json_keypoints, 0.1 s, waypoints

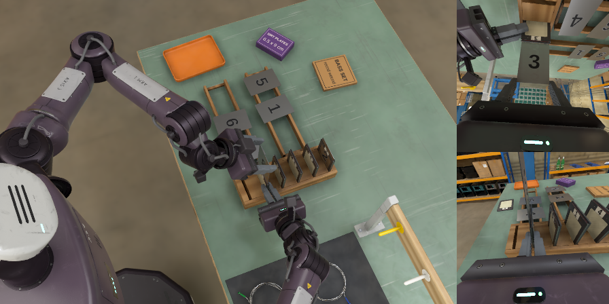R 552 105 67, 6 91 -42, 100 -7 0, 5. L 549 139 212, 76 -5 -64, 7 100 1, 67. Camera 265 -274 1270, 18 39 -90, 91 -42 0
{"right": {"points": [544.3, -4.1, 116.9, 539.1, 105.4, 66.5, 564.4, 103.7, 66.5]}, "left": {"points": [457.8, 144.8, 289.7, 552.5, 182.3, 212.8, 546.5, 95.6, 212.2]}}

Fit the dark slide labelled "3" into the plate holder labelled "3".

{"right": {"points": [543.9, -3.9, 117.9, 541.6, 105.0, 66.6, 561.5, 103.6, 66.6]}, "left": {"points": [458.0, 144.7, 287.6, 552.5, 177.6, 210.8, 546.8, 99.9, 210.0]}}
